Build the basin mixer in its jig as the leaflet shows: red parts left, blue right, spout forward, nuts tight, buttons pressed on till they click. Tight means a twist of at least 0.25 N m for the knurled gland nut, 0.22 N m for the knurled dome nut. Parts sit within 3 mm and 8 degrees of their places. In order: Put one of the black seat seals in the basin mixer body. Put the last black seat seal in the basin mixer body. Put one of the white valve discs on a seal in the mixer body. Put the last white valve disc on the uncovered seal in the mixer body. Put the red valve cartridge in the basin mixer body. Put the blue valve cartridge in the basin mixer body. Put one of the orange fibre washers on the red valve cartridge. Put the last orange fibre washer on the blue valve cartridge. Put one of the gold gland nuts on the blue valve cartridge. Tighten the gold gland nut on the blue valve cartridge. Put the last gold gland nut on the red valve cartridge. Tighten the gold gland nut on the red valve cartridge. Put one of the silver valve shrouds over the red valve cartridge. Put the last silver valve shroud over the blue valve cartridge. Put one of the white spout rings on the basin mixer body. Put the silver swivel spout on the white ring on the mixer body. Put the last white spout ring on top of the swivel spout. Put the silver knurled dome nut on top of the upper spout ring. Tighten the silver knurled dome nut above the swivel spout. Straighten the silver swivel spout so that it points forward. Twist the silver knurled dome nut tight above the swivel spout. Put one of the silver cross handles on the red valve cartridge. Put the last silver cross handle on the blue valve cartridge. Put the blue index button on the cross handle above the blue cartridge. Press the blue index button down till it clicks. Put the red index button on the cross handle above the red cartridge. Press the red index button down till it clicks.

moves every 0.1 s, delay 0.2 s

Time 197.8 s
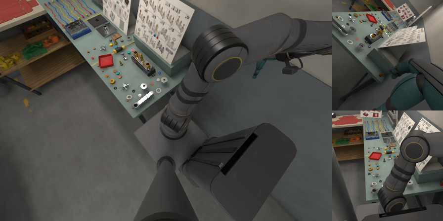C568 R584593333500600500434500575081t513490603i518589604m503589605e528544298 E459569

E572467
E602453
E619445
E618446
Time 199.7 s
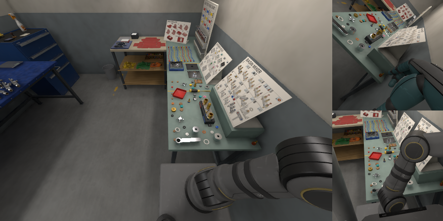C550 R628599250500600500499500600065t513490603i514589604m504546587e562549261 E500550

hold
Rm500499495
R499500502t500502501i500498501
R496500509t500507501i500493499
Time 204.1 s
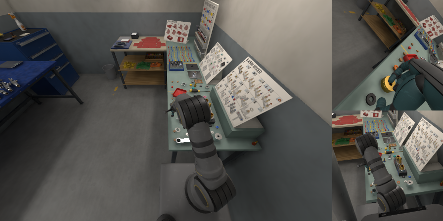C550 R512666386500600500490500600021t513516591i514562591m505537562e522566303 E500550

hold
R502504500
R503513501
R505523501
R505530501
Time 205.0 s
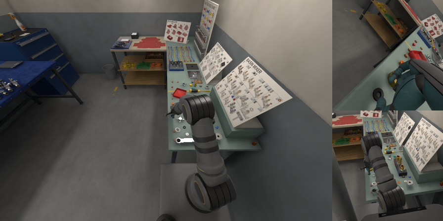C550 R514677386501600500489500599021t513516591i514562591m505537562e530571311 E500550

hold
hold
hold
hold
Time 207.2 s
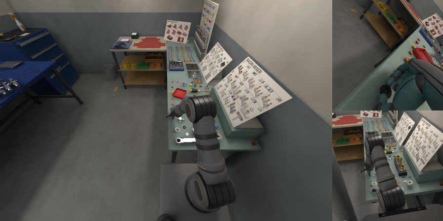C550 R514680386500600500489500599009t514523590i515553591m505537560e531572312 E500550

R501496500i501495499m500500497
R501492500
R500488500m500500497
R500485500
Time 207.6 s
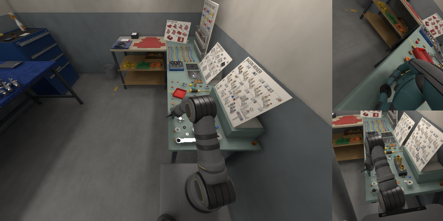C550 R514679386500600500489500599009t515523591i515553592m505537557e531571312 E500550

R500483500
R501482500t499503499m500501498
R500486500
hold
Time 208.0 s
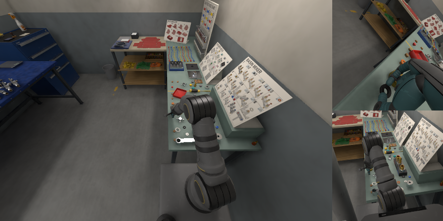C550 R514674386500600500489500599009t515523591i515553592m505537555e528568309 E500550

hold
hold
R501500500
hold
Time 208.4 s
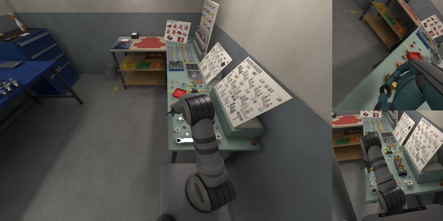C550 R514672386500600500489500599010t514523591i515553592m505538554e527568307 E500550

R504495501500501500500
R510486503500502501500
R522477508500504501500
R538471515500506501500
R552471521499508501500
R560473524499510501500
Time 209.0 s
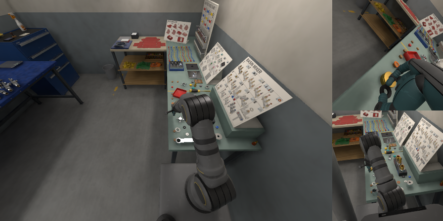C550 R518667388500600500492500600010t514523591i515553592m505538554e527565305 E500550

R563476525499511501500
R565480525500511501500
R566483526500511501500
R566484526500511501500e516516518
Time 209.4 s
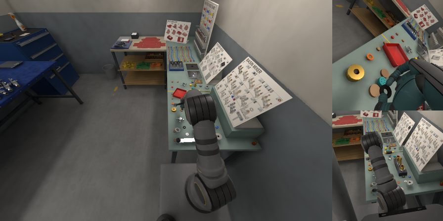C550 R539658396498600499505501600010t514523591i515553592m505538554e530566307 E500550

R567486526500511501500e517521520
R567488526500511501500e520525522
R565491525500511502500e524528522
R561494524500510502500
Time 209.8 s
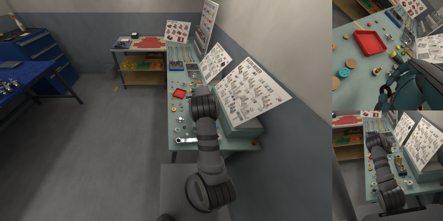C550 R559653404497600499516502599010t514523591i515553592m505538554e535573313 E500550

R551499520500509501500
R539504515
R525505509501504500500
R513504504
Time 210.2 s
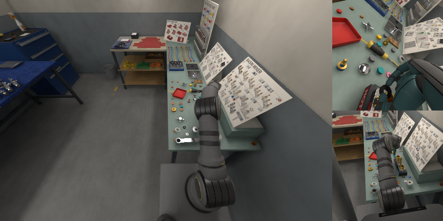C550 R579652412495600498527503596009t514523591i515553592m505538554e544583320 E500550

hold
hold
hold
hold
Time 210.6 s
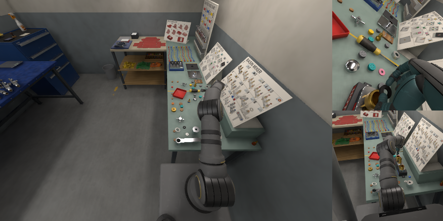C550 R582653414495600499529502596010t514523591i515553592m505538554e546585321 E500550

R501504499499500503500
R503509498499500506500t501503498
R504512498499500508500
R503513498499500508500
R502512498499500506500
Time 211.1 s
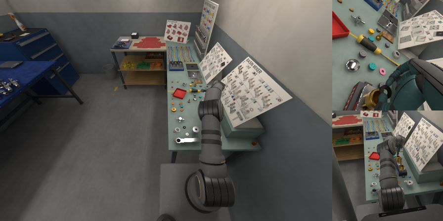C550 R583655413490599499529504596010t515523591i515553592m505538554e548586321 E500550

R501511499
R501508500
hold
hold
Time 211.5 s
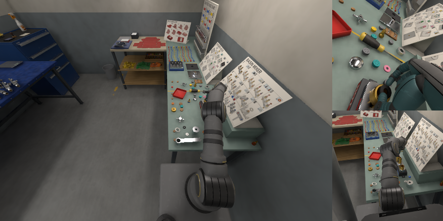C550 R583659413485599498529507596010t515523591i515553592m505538554e551589322 E500550

hold
Rt500502499i500497499
Rt500501500i500499500
Rt500499500i500501500
Rt500498500i500502500
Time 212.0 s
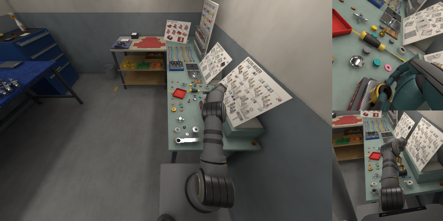C550 R583660413485599498529507596010t515523591i515553592m505538554e551589322 E500550

Rt500497500i500503500
Rt500497500i500503500
Rt499496500i499506500m500500501
Rt499498500i499506500m500499504
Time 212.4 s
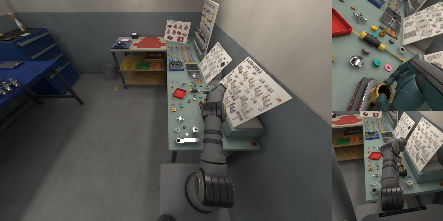C550 R583660413485599498529507596013t515521591i515555592m505538554e551589322 E500550

Rm500500505
Rt500501499i500501499m500500505
R500499499m500500504
R500495499i500499500m500499503
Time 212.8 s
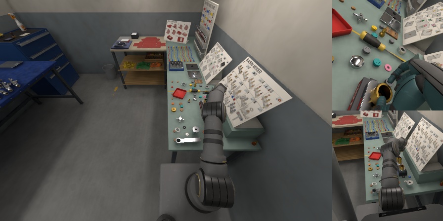C550 R583660413485599498529507596018t514518591i514561592m505537558e551589322 E500550

R500489500
R500482500m500500501
R500477500m500500501
R500474500
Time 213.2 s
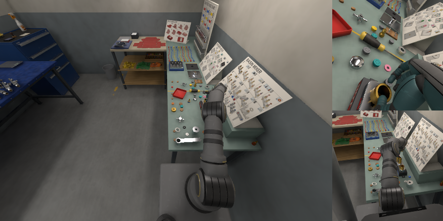C550 R583658413485599498529507596017t514519590i514560592m505536562e550588321 E500550

R501474500
R500481500
hold
hold
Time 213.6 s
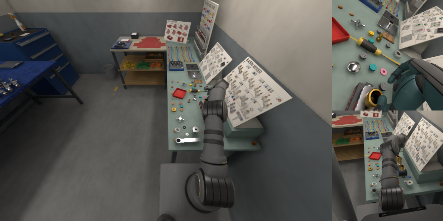C550 R583650413485599498529507596016t514519590i514560592m505536562e550585320 E500550

hold
hold
Rt503501501i500503501m500500501
Rt522513503i499517506m500499512
Rt537529496i501534505m498524538
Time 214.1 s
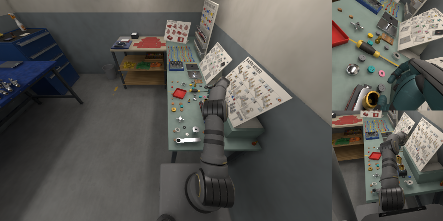C550 R583648413485599498529507596017t515519590i514560592m505536563e550584320 E500550

Rt538544484i503547494m498568537
Rt519550473i506543484m499586511
Rt496544473i507525486m501565488
Rt490526483i506509492
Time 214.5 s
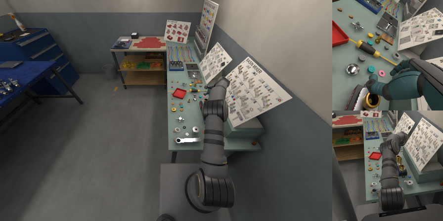C550 R583648413485599498529507596026t556552584i515603594m503578607e550584320 E500550

Rt492510494i504500499m500507495
Rt496497505i502493506m500484509
Rt493490512i502488511m500436512
Rt487485514i502478516m501414480
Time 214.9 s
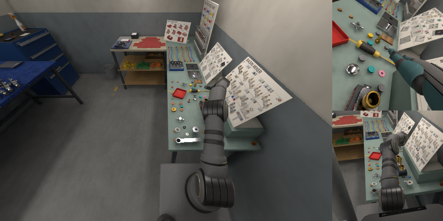C550 R583648413485599498529507596023t550585563i522618584m504623591e550584320 E500550

Rt482485510i502483511m501434451
Rt484490505i501489506
Ri500494503
Rm500501494
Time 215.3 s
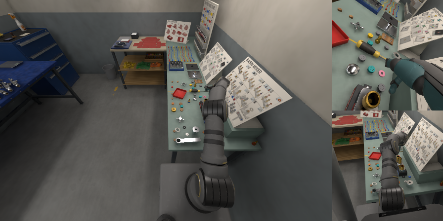C550 R583648413485599498529507596000t533570578i525597600m505534567e550584320 E500550

Rt500498501m500501498
R500499497499500499500
R500499493497500497500t500499500m500500499
R500498487495499494500
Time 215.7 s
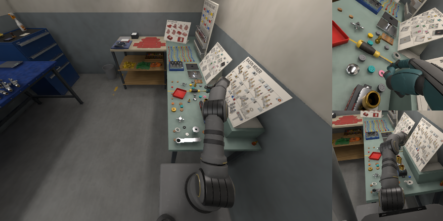C550 R583648413485599498529507596000t528566579i524593602m505534554e550584320 E500550

R500499480492499492500
R500501475492499492500
R500506472493499494500
R500510475496499496500
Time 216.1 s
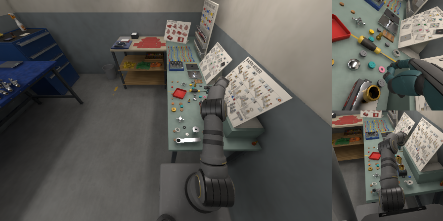C550 R583648408491599492528511595000t528566579i524593602m505534554e546580319 E500550

R500515481e491492496
R500516488
R501515494
R501512498
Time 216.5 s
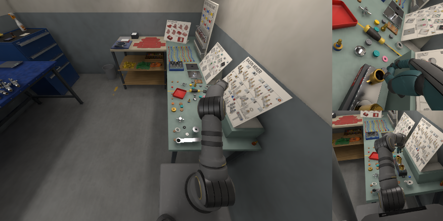C550 R583651400496599487528513595000t528566579i524593602m505534554e542577317 E500550

R501510500
R499509500
R499509500
R498509500
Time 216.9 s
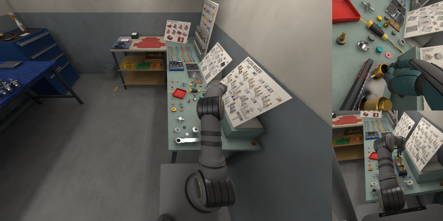C550 R583656399496599487528514595000t528566579i524593602m505534554e543578317 E500550

R498509500
R498508500
R498505500
hold
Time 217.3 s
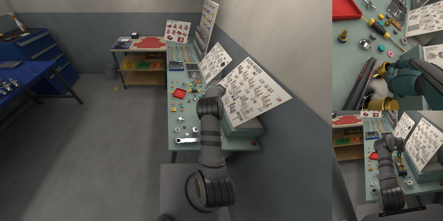C550 R583659399496599487528514595000t528566579i524593602m505534554e543579318 E500550

hold
hold
hold
R500490501
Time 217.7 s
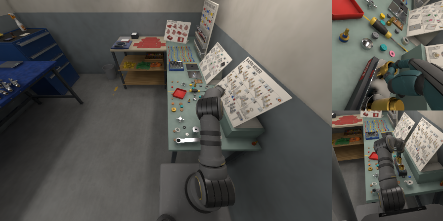C550 R582660399496599487528514595000t528566579i524593602m505534554e543579318 E500550

R501480502
R501470508
R501466514
R502471520501501501500
R502479524503501503500
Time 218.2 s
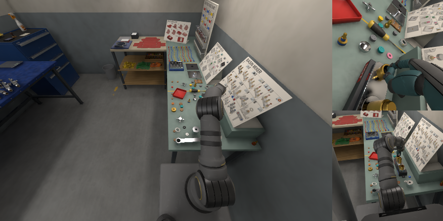C550 R582653401496599487528514595000t528566579i524593602m505534554e542578317 E500550

R503489524505501506500
R503496522508501508500
R503502517508501508500
R502505512507501507500
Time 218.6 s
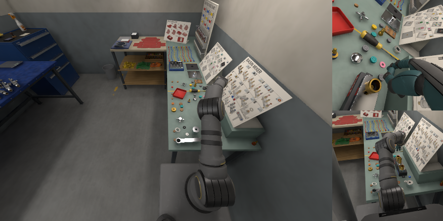C550 R583647408492599490529512595000t528566579i524593602m505534554e547582319 E500550

hold
hold
hold
hold
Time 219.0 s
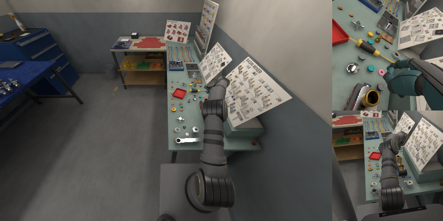C550 R583648413485599497529507595000t528566579i524593602m505534554e550584320 E500550

R500499496498500498500
R500499491496499496500
R499499483494499493500
R500500477492499492500
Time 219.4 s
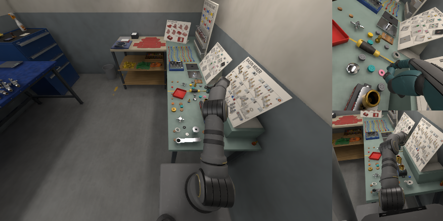C550 R583648412486599496529508595000t528566579i524593602m505534554e549584320 E500550

R499503473493499492500
R500508472494499494500
R500513478
R501516485
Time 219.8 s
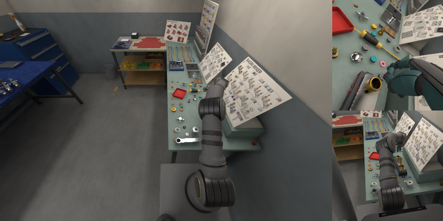C550 R583649403495599488529513595000t528566579i524593602m505534554e544578317 E500550

R501515492e496502501
R501513497e498505503
R500511499
R500510500
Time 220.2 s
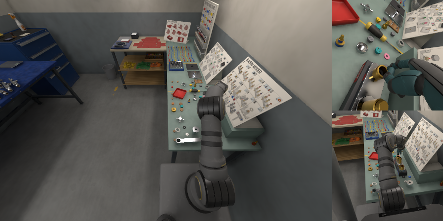C550 R583654399496599487528514595000t528566579i524593602m505534554e542577317 E500550

R499509500
R499509500
R498509500
R498509500
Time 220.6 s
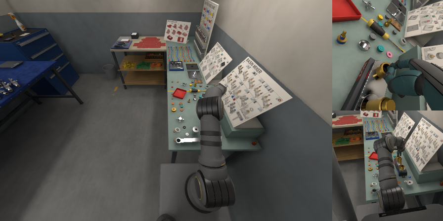C550 R583657399496599487528514595000t528566579i524593602m505534554e543578318 E500550

R498506500
hold
hold
hold
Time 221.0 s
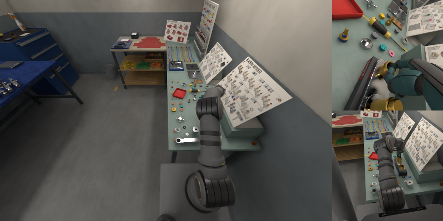C550 R582659399496599487528514595000t528566579i524593602m505534554e542579318 E500550

R500490500
R500481502
R501470508
R501467514
R502471520501500502500
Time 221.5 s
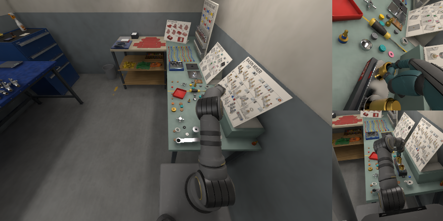C550 R582655400496599487528514595000t528566579i524593602m505534554e542578317 E500550

R502479524503501504500
R503489524506501506500
R503496522508501508500
R502502517508501508500
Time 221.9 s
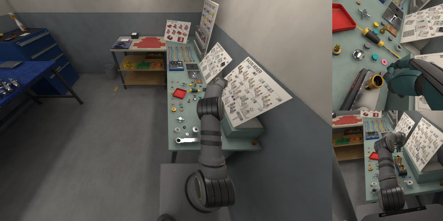C550 R583647406494599488529513595000t528566579i524593602m505534554e545581319 E500550

R502505512507501506500
hold
R501502503
R501500501501500501500
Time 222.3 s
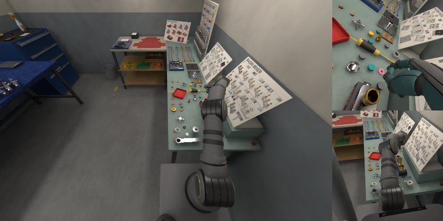C550 R583648412485599497529507596000t528566579i524593602m505534554e549584320 E500550

hold
hold
hold
Rt500498502i499499500
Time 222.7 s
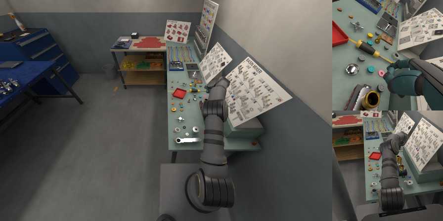C550 R583648413484599498529507596000t528566579i524593602m505534554e550584320 E500550

Rt499487513i496499501m500500501
Rt494460526i492498501m500501504
Rt490438524i491497502m501501506
Rt488440511i493497501
Rt490459499m500502505
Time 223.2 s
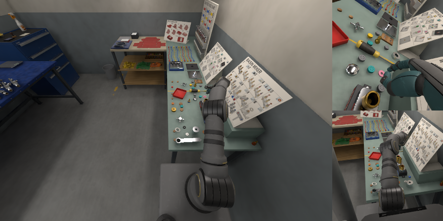C550 R583648413484599498529507596007t525543599i518591603m505534556e550584320 E500550

Rt494479495
Rt497491497
Rt499496499
hold
